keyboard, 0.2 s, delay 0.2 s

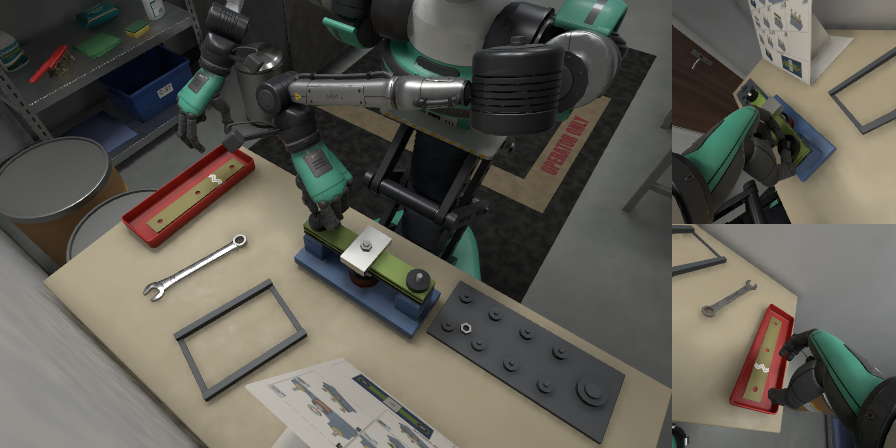R -273 589 669, 1 100 0, -75 1 -67, 54, tips 15 12 125, 24 81 125, 7 81 125, -10 40 66, -22 39 60. L -43 588 449, 0 100 0, -60 0 80, 7, tips 17 -31 106, 18 -62 108, 7 -43 75, -10 -40 66, -22 -39 59. Base. Camera 1542, -2 80 60, 100 3 0

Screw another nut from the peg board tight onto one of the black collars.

R> x1 L> a1 s1 e7 x5 thumb 1 -2 -2 index 2 4 -3 middle 0 0 -2
